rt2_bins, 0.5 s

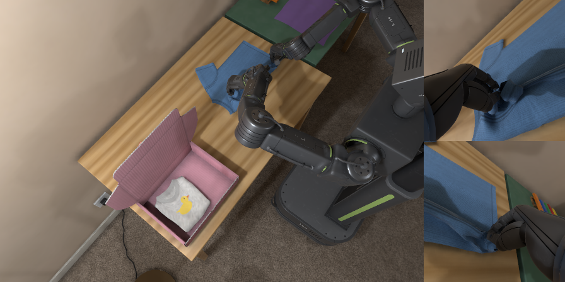R 539 -152 26, 0 0 -100, 90 -43 0, 0, tips 16 42 101, 17 49 106, 4 44 105, -10 41 103, -23 42 92. L 583 70 29, 0 0 -100, -99 -13 0, 0, tips 16 -42 100, 19 -52 106, 4 -45 103, -10 -44 102, -24 -45 92. Base. Camera 194 657 1116, 27 -29 -92, -78 -62 -4

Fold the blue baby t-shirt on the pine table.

0 127 128 130 128 128 134 255 128 128 128 128 128 128 128 128 128 128 128 128 128 128 128 127 128 135 128 128 126 255 128 128 128 128 128 128 128 128 128 128 128 128 128 128 128 128 128 128
